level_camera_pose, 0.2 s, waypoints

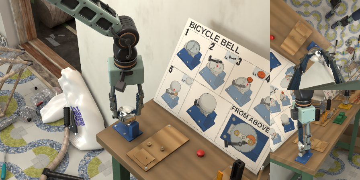R -33 929 923, 0 100 1, -99 0 -12, 57. Base. Camera 1026, -1 68 73, 100 1 0
R492732481500600501401500488057 B500500500

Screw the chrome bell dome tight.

R492732481500600500408500538048
